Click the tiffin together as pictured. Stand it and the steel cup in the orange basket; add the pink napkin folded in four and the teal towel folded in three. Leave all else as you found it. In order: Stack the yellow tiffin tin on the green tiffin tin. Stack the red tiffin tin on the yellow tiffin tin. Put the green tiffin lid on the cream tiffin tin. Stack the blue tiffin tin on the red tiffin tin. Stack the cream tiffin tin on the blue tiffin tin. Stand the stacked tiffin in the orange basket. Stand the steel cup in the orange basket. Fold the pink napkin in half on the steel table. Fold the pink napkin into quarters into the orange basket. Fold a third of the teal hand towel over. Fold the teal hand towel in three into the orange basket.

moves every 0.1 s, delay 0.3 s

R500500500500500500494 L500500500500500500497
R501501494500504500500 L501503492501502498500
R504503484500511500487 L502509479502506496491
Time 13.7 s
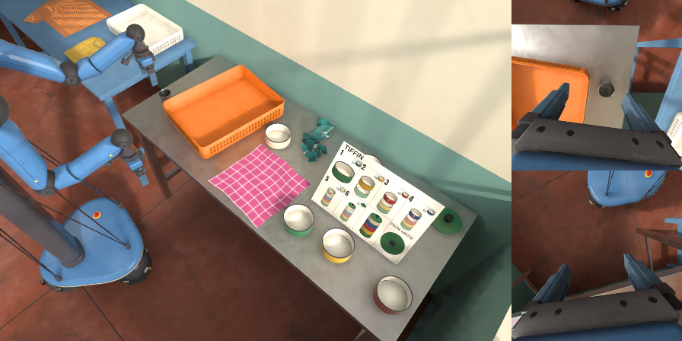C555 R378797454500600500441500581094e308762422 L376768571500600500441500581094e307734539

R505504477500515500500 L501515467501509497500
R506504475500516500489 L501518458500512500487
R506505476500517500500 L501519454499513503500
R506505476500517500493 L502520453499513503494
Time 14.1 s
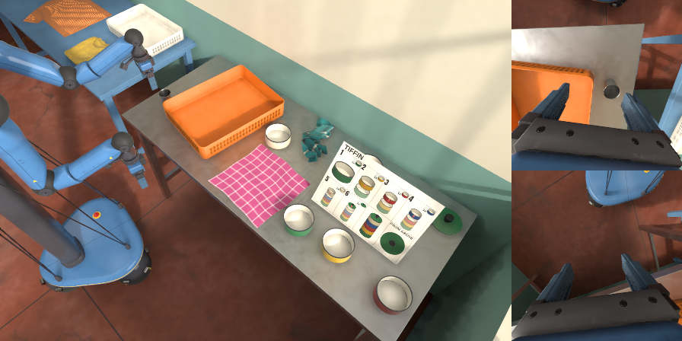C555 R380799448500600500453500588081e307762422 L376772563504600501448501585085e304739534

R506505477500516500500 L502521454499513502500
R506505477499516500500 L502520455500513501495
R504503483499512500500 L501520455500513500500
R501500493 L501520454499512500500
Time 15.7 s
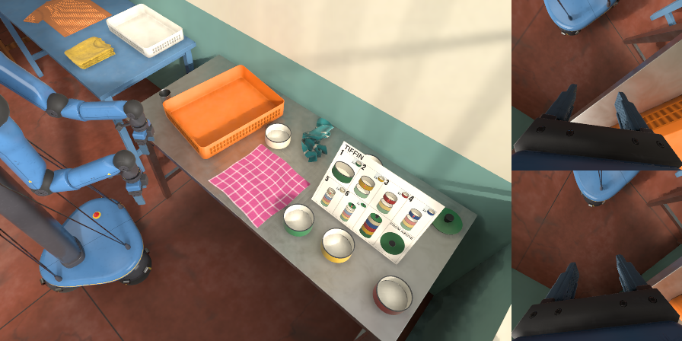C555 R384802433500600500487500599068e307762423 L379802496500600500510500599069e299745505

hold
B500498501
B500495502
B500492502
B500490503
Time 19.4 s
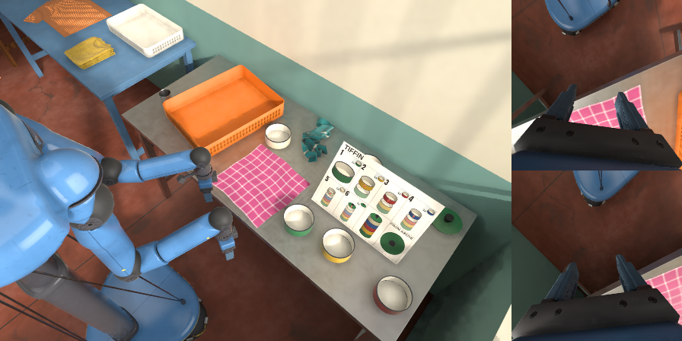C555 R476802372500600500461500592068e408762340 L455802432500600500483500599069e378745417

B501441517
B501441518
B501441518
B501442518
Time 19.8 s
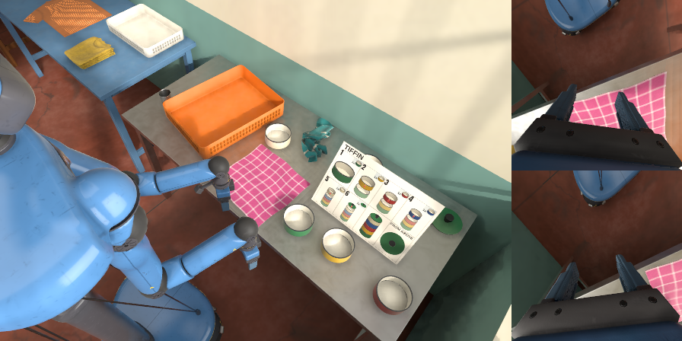C555 R497802363500600500456500590068e430762328 L472801422500600500477500597069e396745403

B501442517
B501442517
B501444517
B501444517
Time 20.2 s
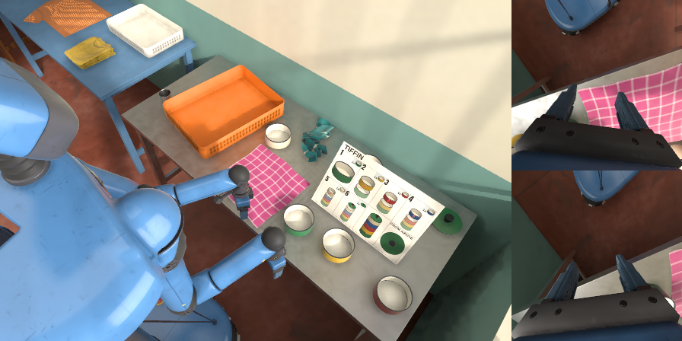C555 R517802356500600500451500587068e453762316 L489802413500600500472500596069e415745389

B501444517
B501445517
B500447516
B500447515
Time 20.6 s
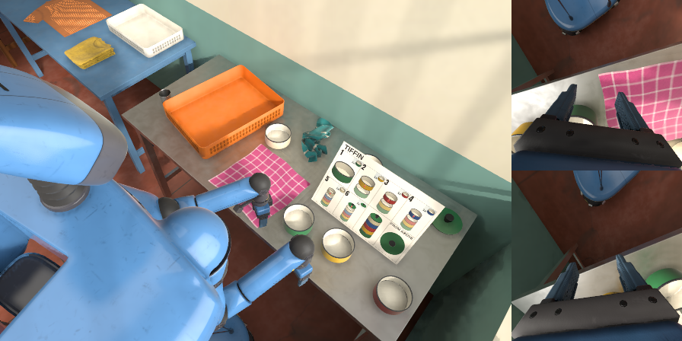C555 R535802350500600500447500585068e469762309 L504802406500600500468500595069e429745380

B501449515
B501450515
B501451515
B501453514
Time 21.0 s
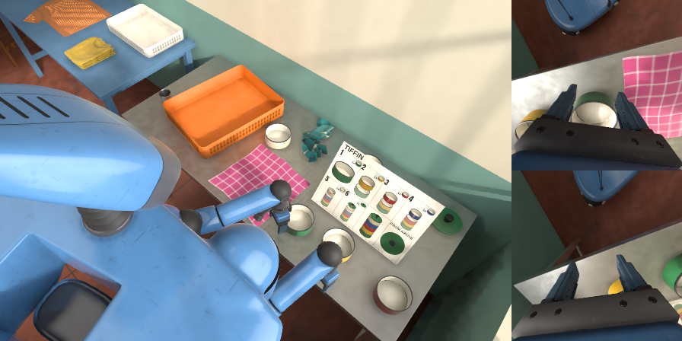C555 R555802344500600500443500582068e491762300 L521802399500600500463500593069e447745370

B501454514
B500456513
B500458513
B501459512
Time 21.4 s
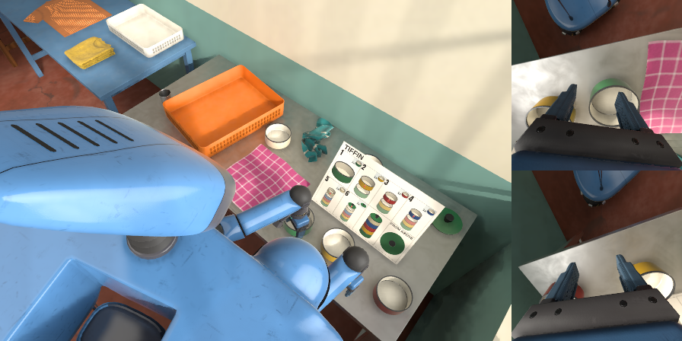C555 R575802340500600500438500579068e516762292 L539802393500600500458500591069e468745359

B501461512
B500463511
B500465511
B500467510
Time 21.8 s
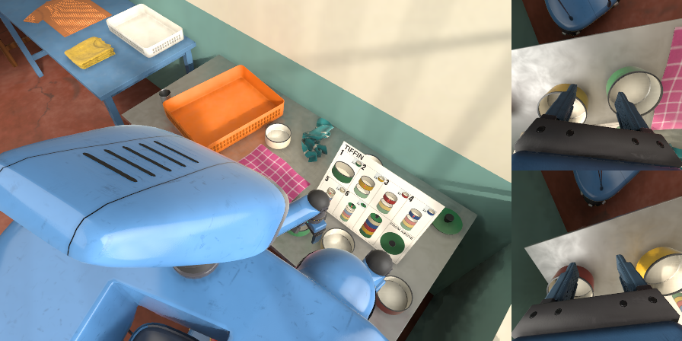C555 R591802338500600500435500576068e534762287 L553801389500600500455500589069e483745352

B500469509
B500471508
B501473508
B501476508
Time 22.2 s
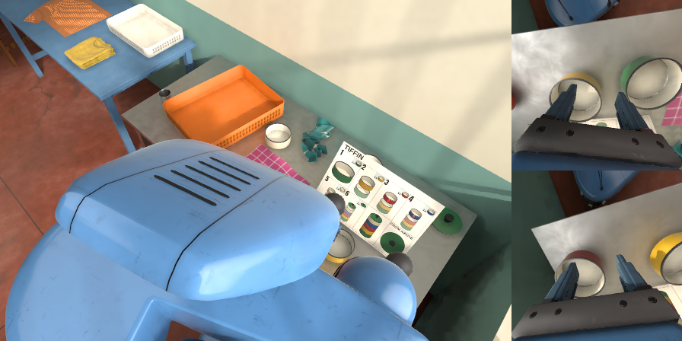C555 R604802336500600500433500574068e548762284 L564802386500600500452500588069e495745347

B500478507
B500480506
B500482505
B500485504
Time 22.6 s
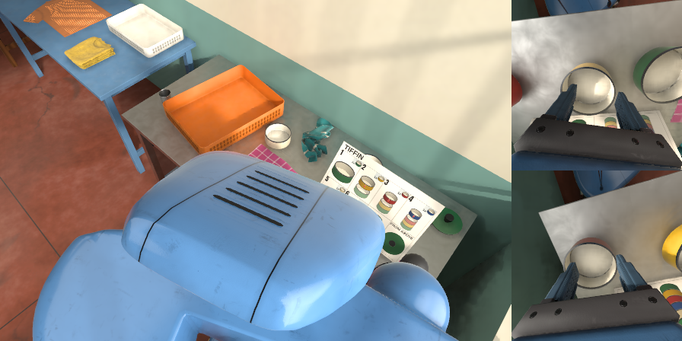C555 R614802335500600500431500572068e558762282 L572802384500600500450500586069e504745344

B500488504
B500490503
B500492502
B500495502
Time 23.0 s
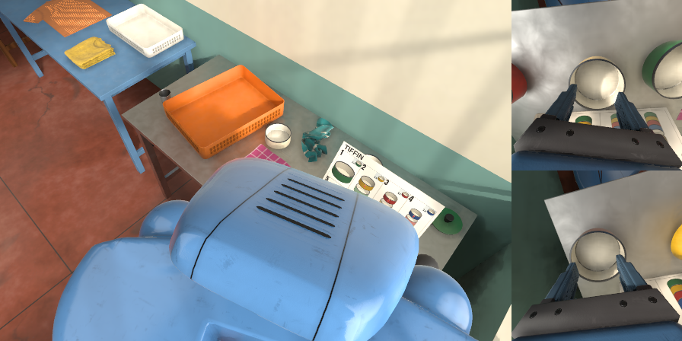C555 R620802335500600500430500571068e565762281 L578802383500600500448500586069e510745342

hold
hold
hold
R496512503500498500500 L495512503500499500500
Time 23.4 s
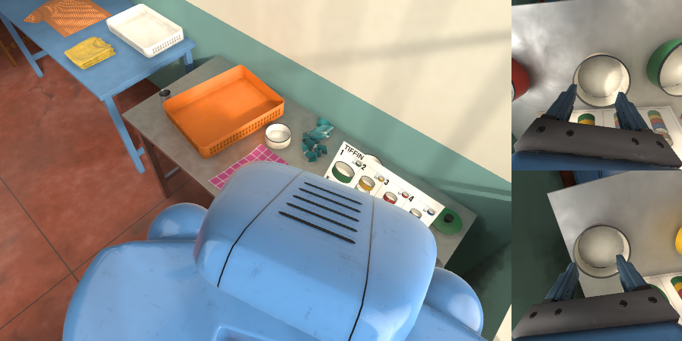C555 R623802335500600500430500571068e567762280 L580802383500600500448500585069e511745341

R494526505500497500500 L493526506500498500500
R496533503500498500500 L495533505
R499533501500499500508 L498533502500500500507
R500528501 L499529500
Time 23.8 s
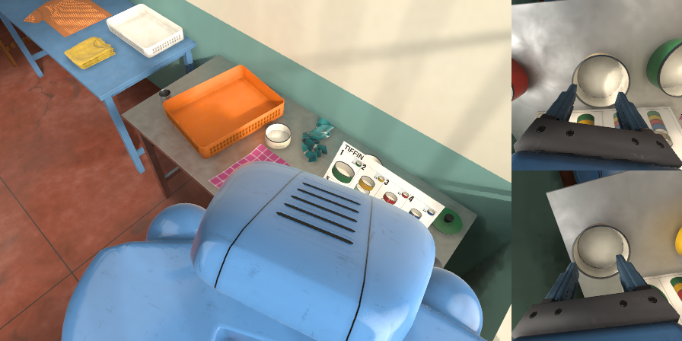C555 R621806336500600500428500570068e566762279 L578805384500600500447500585069e511746342

R500521500501500499526 L500522500501500500525
R499512500 L500512500
R499506500500500500500 L500505500
hold
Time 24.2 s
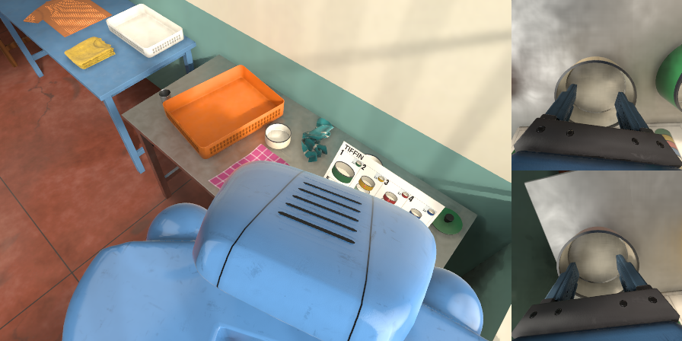C555 R621819336500600500427500569068e565762278 L577819385500600500446500584071e512745343

hold
hold
hold
hold
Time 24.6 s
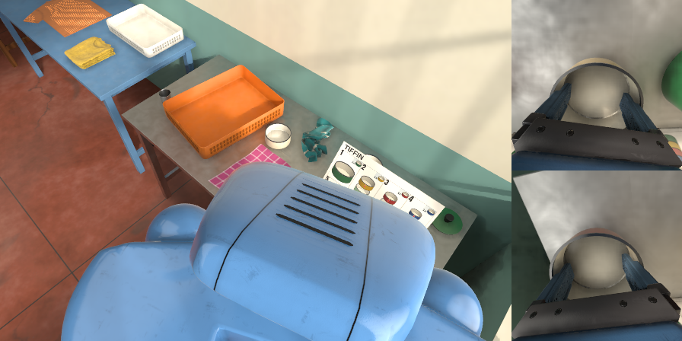C555 R620821336501600500427501569087e566762278 L578821385500600500446500584088e512744343

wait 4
R501493500 L500490500
R501485500 L499477499500498500500
R501480500 L498469500500494499500
R501481499 L493468499500490500500
R500488499 L490467498500487500500
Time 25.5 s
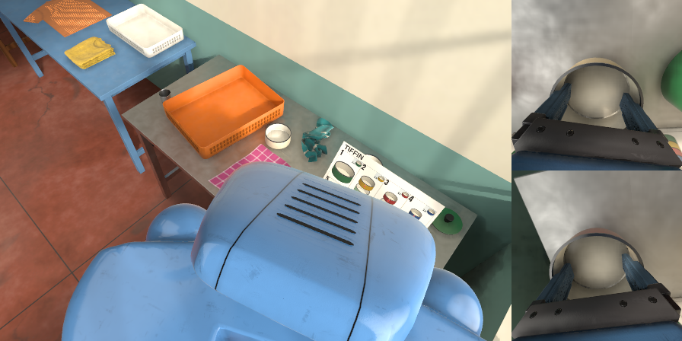C555 R621819336500600500427500569087e565762278 L578818385500600500446500584088e511746342

R500496500500501501500 L489468499500484500500
L489474499499483500500
R500500500500500500500 L490481499499485500500
L493490500500491501500
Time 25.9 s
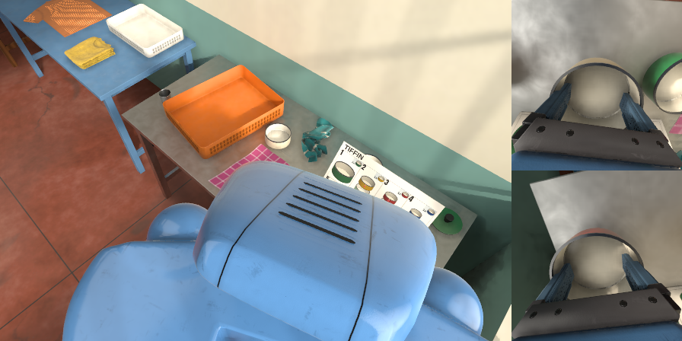C555 R621813336500600500427500569087e566762279 L575805384500600500435500576088e508748341

hold
hold
hold
hold
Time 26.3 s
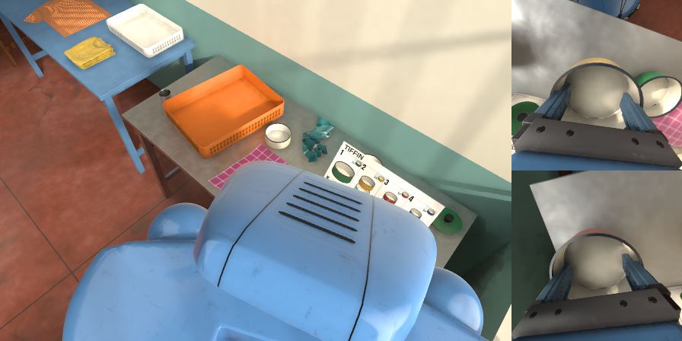C555 R621813336500600500428500569087e566762279 L571797384500600500420500561088e505749340

hold
L498500501
L489500510
L479501520
L471502528
L466503532
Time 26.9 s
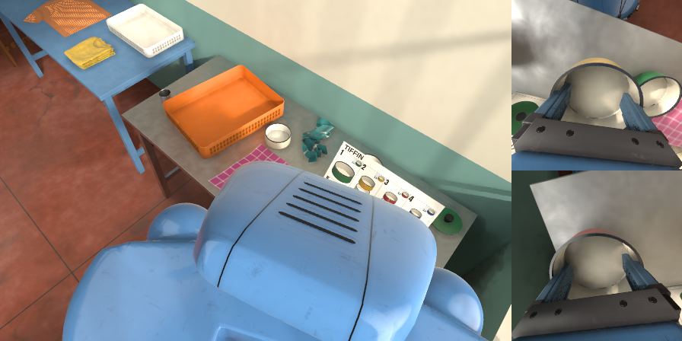C555 R621813336500600500428500569087e566762279 L570797385500600500421500561088e504750340

L465503533
L466503532
L468503530
L471504527500500500500
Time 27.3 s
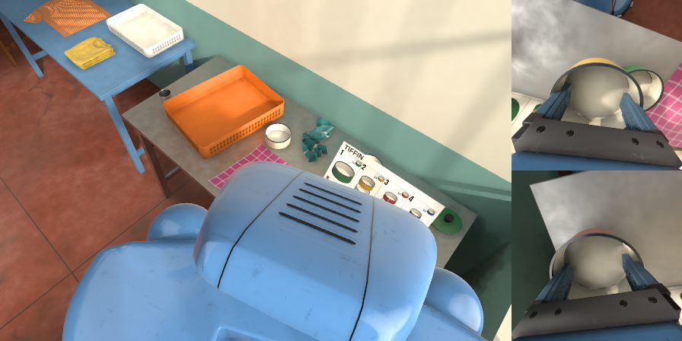C555 R621813336500600500428500569087e566762279 L559798396500600500421500561088e500751343

L481506519
L491510509
L497511503
L499511499
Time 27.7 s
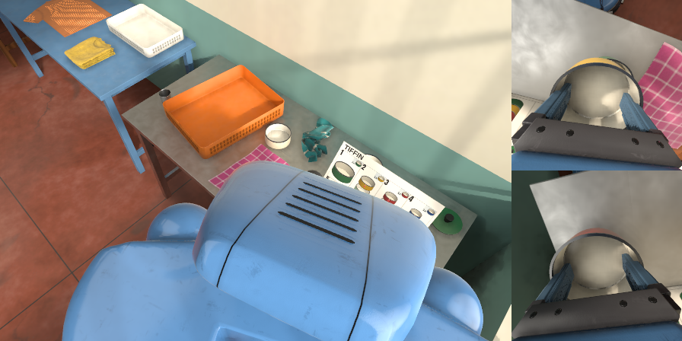C555 R621813336500600500428500569087e566762279 L544800410500600499421501561088e494751349

L500509499
L500507499
L500505500
L500504500
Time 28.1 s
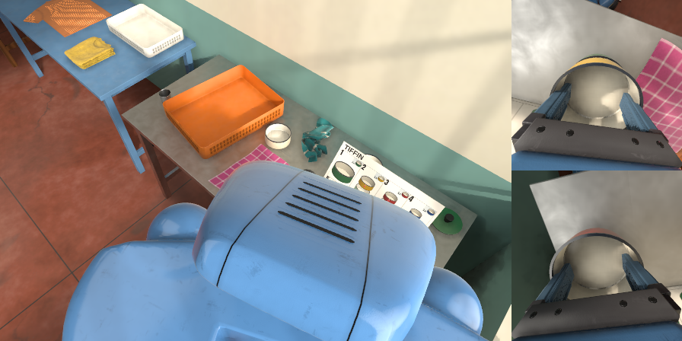C555 R621813336500600500428500569087e566762279 L542806412500600499421500561088e493751349

L500502500
hold
hold
hold
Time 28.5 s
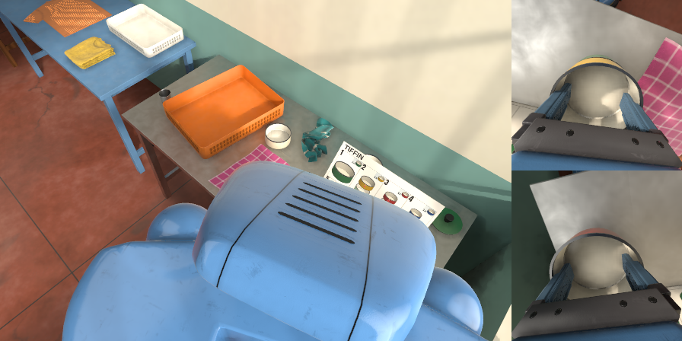C555 R621813336500600500428500569087e566762279 L542808412500600500421500561088e493751349

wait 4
L500499499
hold
hold
hold
L500499500500500500490
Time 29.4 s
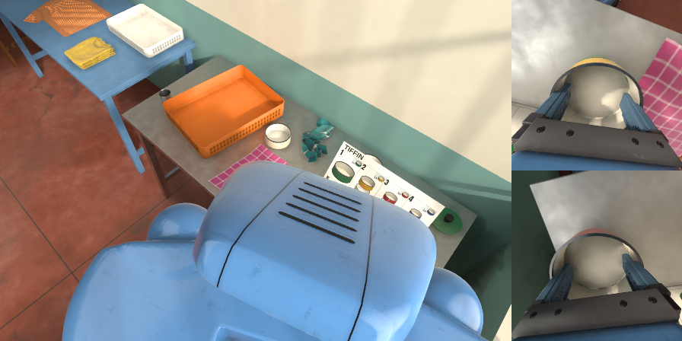C555 R621813336500600500428500569087e566762279 L542808412500600500421500561088e493751349

L500501500500500500490
L500504500500500500490
L500506500
L500508499
L499507500500500500460
L499503500500500500460
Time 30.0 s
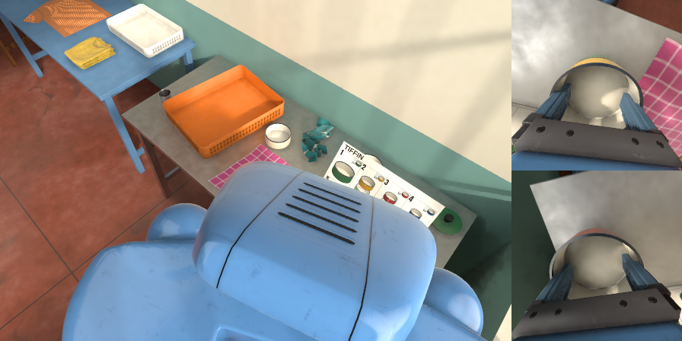C555 R621813336500600500428500569087e566762279 L542809412500600500421500561078e494751349

L499503500500500500460
hold
hold
L499503499500500500468
hold
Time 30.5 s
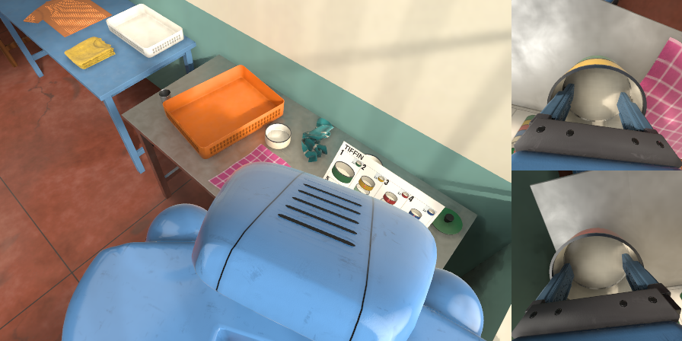C555 R621813336500600500428500569087e566762279 L542810412500600500421500561075e493751349

L500503499
L500505499
L500508499
L500510499
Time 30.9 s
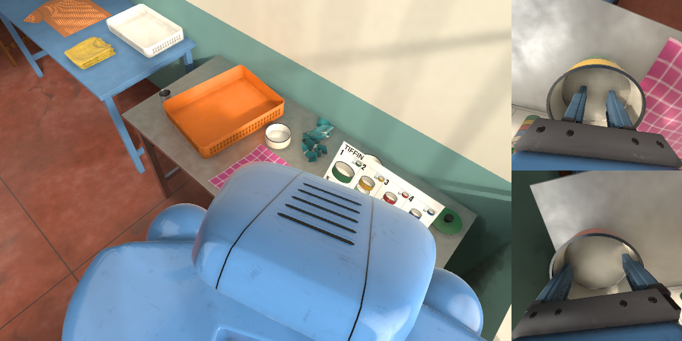C555 R621813336500600500428500569087e566762279 L542810412500600500421500561036e493751348

L500511499500500500500
L499511499
L499511499500501500500
hold
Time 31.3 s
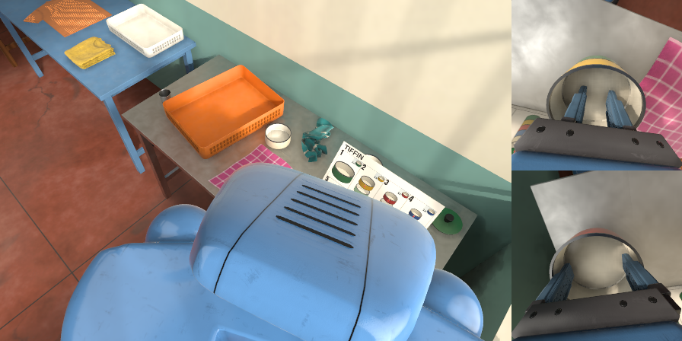C555 R621813336500600500428500569087e566762279 L542811412500600501421500561036e493751349

hold
L499512499500500501500
hold
hold
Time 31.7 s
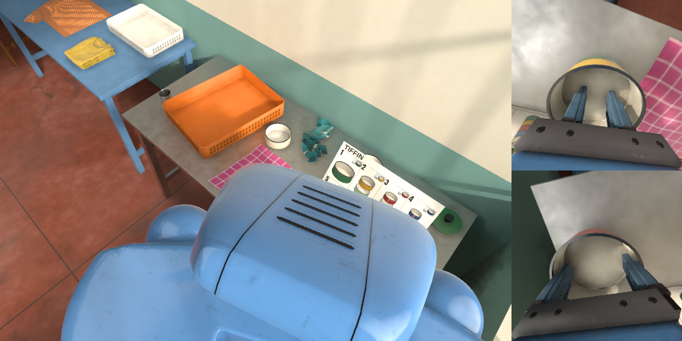C555 R621813336500600500428500569087e566762279 L542811412500600501421500561036e493751349

hold
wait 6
R491494513501499500500 L499509499
R481487525502497500500 L499506499
R474483533502496499500 L499503499
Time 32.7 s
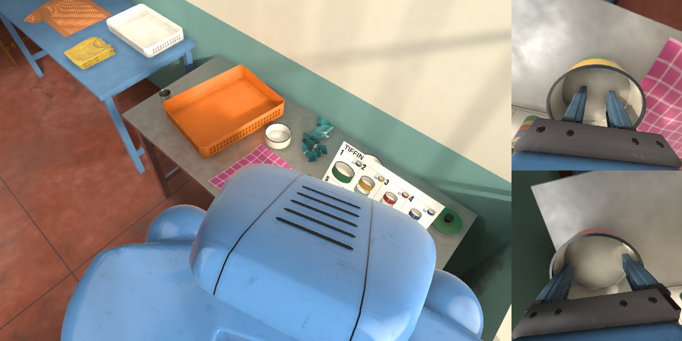C555 R621813336500600500428500569087e566762279 L542811412500600500421500561036e494751349

R470481536502495499500 L499499499
R468479537503495500500 L499490499
R468478538503495500500 L500479499500500500500
R467479537503495500500 L500468500
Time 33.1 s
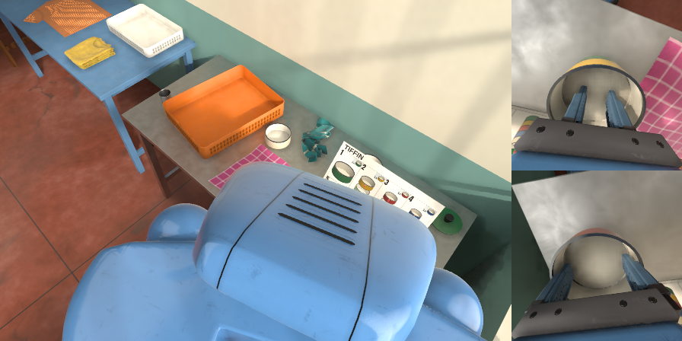C555 R610806349501600503424499565087e568762280 L542810412500600500421500561036e493751348

R467479537503495500500 L500460501
R468479538503495500500 L499458505501501499500
R468479538503495500500 L497460511502503498504
R467479538503494500500 L493465525505506495500
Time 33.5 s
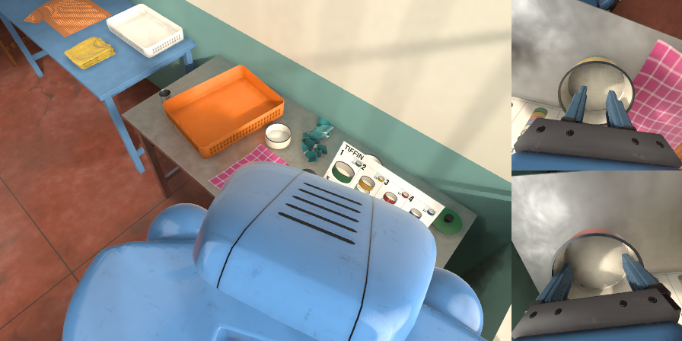C555 R596797366501600507419497559087e572762288 L542797411500600500421500561036e494751349

R468480537503494500500 L491469538508509492507
R472482533503496500500 L490470544509511491500
R477485527502497501500 L489470544510512491503
R487491515502498501500 L489470543510511490500
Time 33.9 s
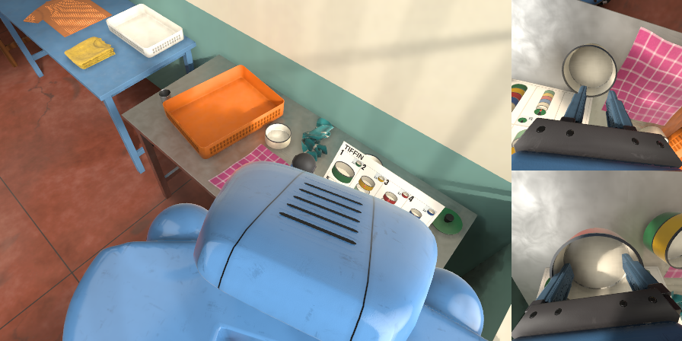C555 R581788382501599511414495551087e572760302 L540781422508599508427501568043e493748354

R496497504501499500500 L490469543509511489503
L490470542508511489500
L490469542508511489500
L490469543507511488500
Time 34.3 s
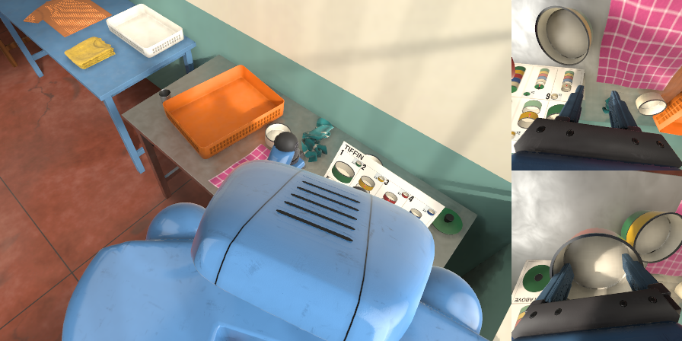C555 R575784390501599514413494549087e571758309 L535768442526595519440501580049e490744364

L490469543507511488500
L490469542507511488500
L490469540506511487500
L491473534505510489500
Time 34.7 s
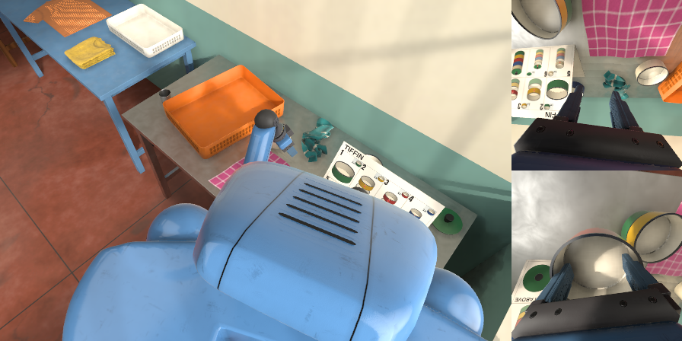C555 R575784390501599514413494549087e571758309 L531754461545586522455501589049e484734377

L493478527504508491500
L497487515502504495500
L499495504
hold
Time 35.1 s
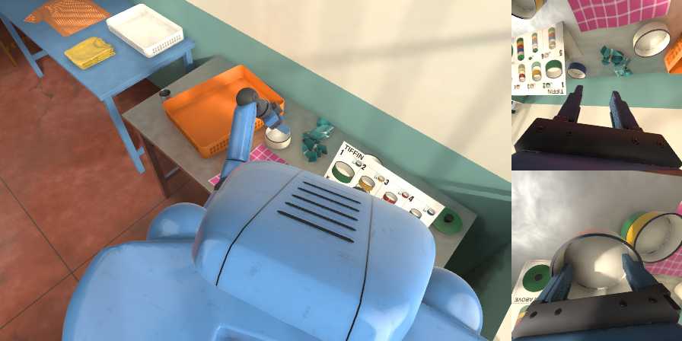C555 R575784390501599514413494549087e571758309 L527743475561577520468500595049e480724387

hold
hold
hold
L500501500
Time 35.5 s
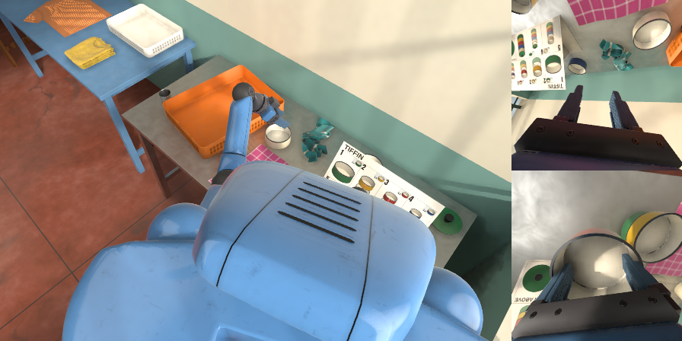C555 R575784390501599514413494549087e571758309 L527741478563575520470500595049e478720390

L500501500
hold
hold
hold
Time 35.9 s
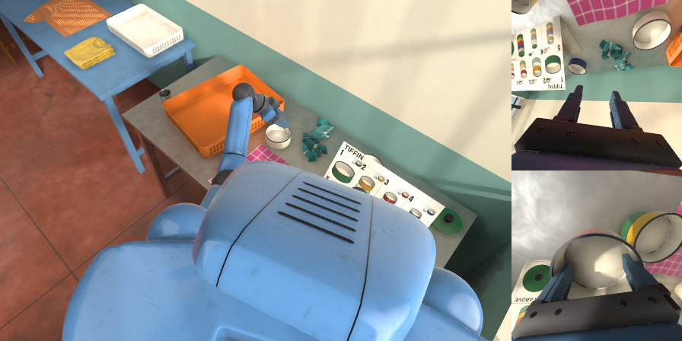C555 R575784390501599514413494549087e571758309 L527741478563575520470500595049e478720390

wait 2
R488500508499500500500
R475502516497500500500
R466503522496500500500
R462503525495500501500
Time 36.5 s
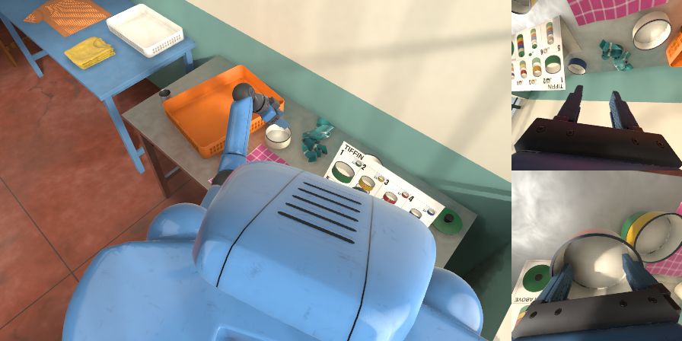C555 R575784390501599513413494549087e571758309 L527741478563575520470500595049e478720390

R461503526495500501500
R461503526496500500500
R463502524496500500500
R468503521497500501500
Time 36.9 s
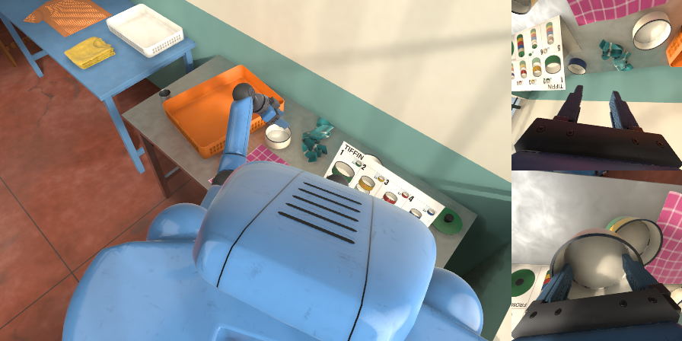C555 R557786402500600505413498549087e566753323 L526741478563575520470500595049e478720390

R479506514498500501500
R489510507
R496512502
R500511500
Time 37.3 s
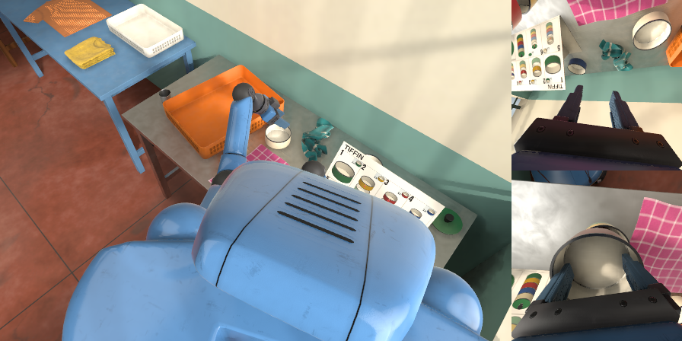C555 R543789411500600500413500549087e559746334 L526741478563575520470500595049e478720390

R501508499
R500506499
R500506500
R500505500
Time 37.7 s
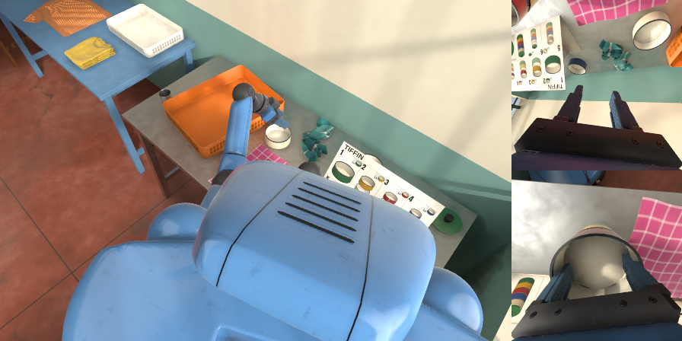C555 R542793412500600500413500549087e559745334 L527741478563575520470500595049e478720390

hold
hold
hold
hold
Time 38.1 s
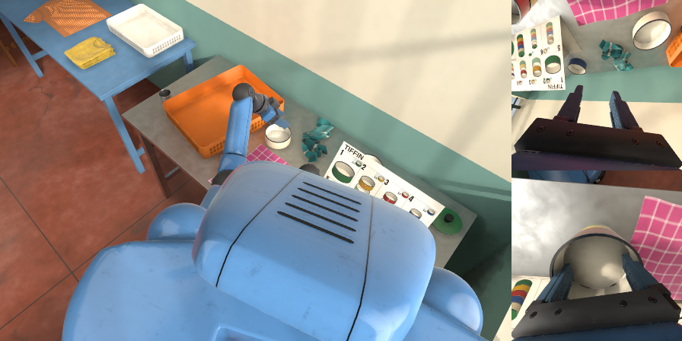C555 R542796412500600500413500549087e559746334 L527741478563575520470500595049e478720390

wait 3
R500499499
R500500499500500500490
R500503499500500500490
R500505500500500500490
R500506500
R500508500
R500507500500500500460
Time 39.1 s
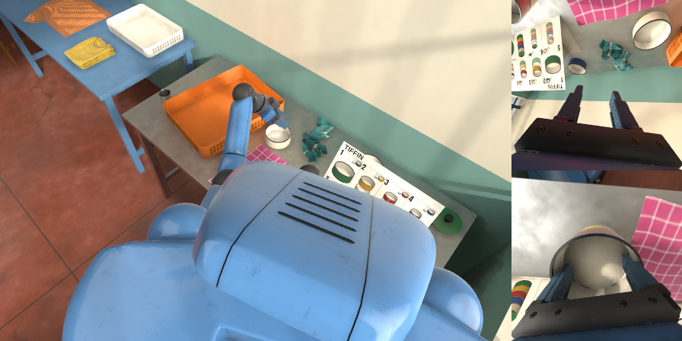C555 R542796412500600500413500549087e559746334 L527741478563575520470500595049e478720390

R500505500500500500460
R500505499500500500460
L500501501
hold
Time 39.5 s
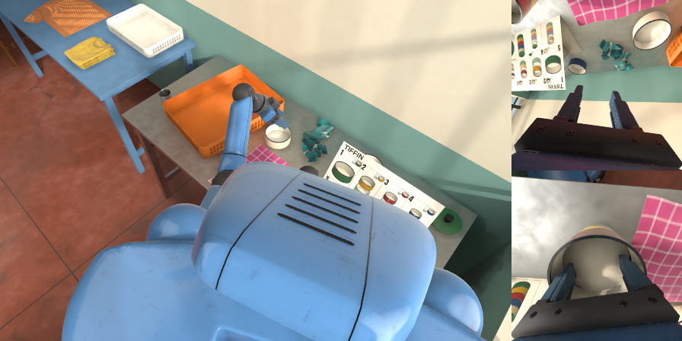C555 R542798412500600500413500549077e559746334 L527741477563575520470500595049e478720390

R500505500500499500473
hold
R500506499
R501508499
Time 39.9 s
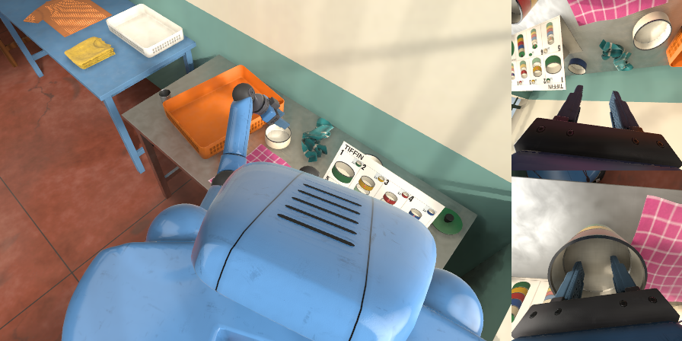C555 R542798412500600500413500549037e559746334 L527741477563575520470500595049e478720390

R501510499
R501512499
R501512499499500499500
R500512499
R501513499
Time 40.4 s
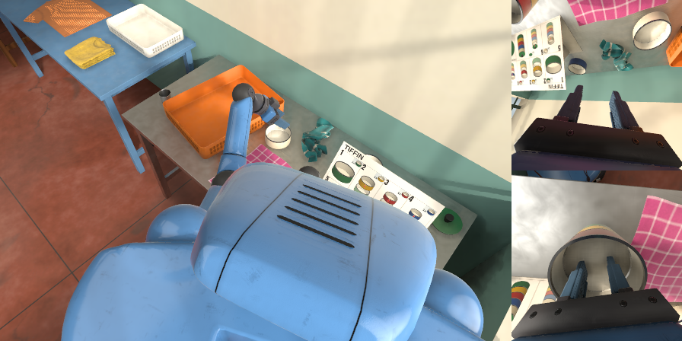C555 R542798412500600501412500548037e559746334 L526741477563575520470500595049e478720390

R501513498
hold
R501513498499500500500
hold
hold
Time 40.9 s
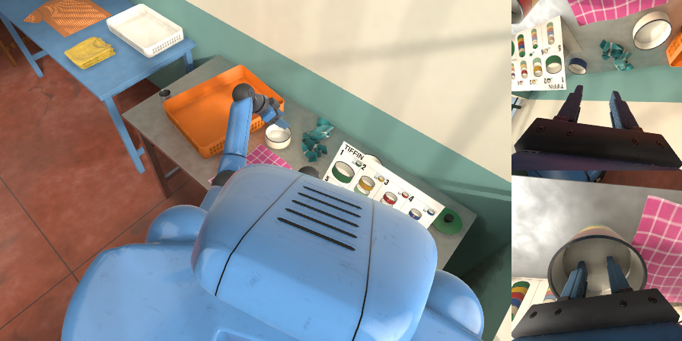C555 R542798412500600500412500548037e559746334 L526741477563575520470500595049e478720390

R501504500
R501506499
R501505498
R501501498
R501492498
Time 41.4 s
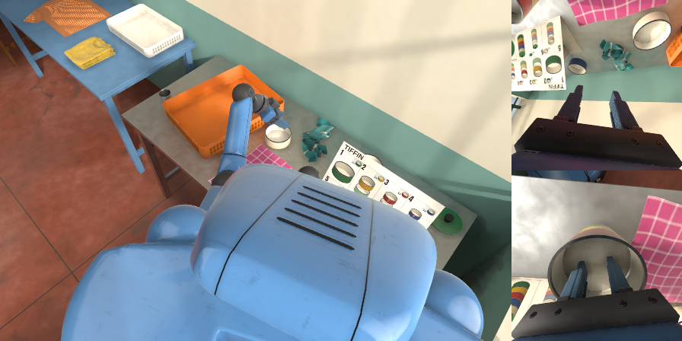C555 R542798412500600500412500548037e559746334 L526741477563575520470500595049e478720390

R500480499
R500468500
R500460500500501500500
R504458501505501500500
